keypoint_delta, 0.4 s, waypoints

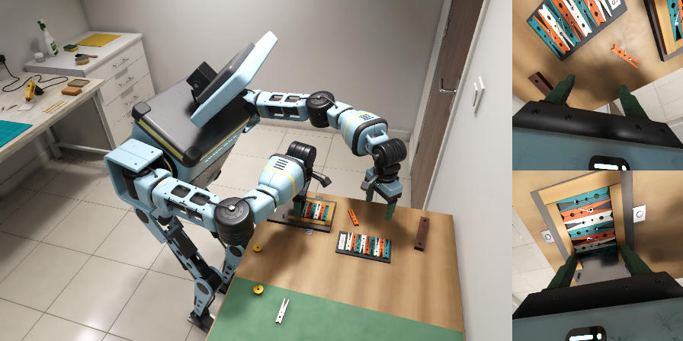R 94 876 918, 0 100 1, -32 0 -95, 80. L 332 838 853, 0 100 0, -42 0 91, 80. Base. Camera 913, -4 62 79, 100 6 0

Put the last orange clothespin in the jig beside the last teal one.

R468468439513500493486499505 L464503515511500524491500474 B500500500
